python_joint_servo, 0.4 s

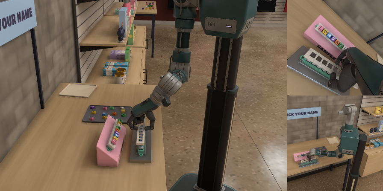R joints 4 -1 -20 99 -36 -93 71, 474 -123 64, 0 -1 -100, 56 -83 1, 15, tips 18 26 107, 18 66 108, 7 45 62, -10 43 56, -22 42 51. Torso joints 860. Base. Camera 1329 455 678, -76 -51 -41, -56 83 2
arm.servo_j([0.074, -0.023, -0.348, 1.732, -0.629, -1.618, 1.231])
arm.gripper.move(0.015)
arm.move_thumb(0.018, 0.026, 0.107)
arm.move_index(0.018, 0.066, 0.108)
arm.move_middle(0.007, 0.045, 0.062)
arm.move_ring(-0.010, 0.043, 0.056)
arm.move_little(-0.022, 0.042, 0.051)
torso.move(0.860)
base.move(0.000, 0.000, 0.000)

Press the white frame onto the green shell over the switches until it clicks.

arm.servo_j([0.087, -0.020, -0.358, 1.710, -0.620, -1.621, 1.256])
arm.gripper.move(0.000)
arm.move_thumb(0.019, 0.038, 0.102)
arm.move_index(0.020, 0.054, 0.103)
arm.move_little(-0.021, 0.041, 0.052)
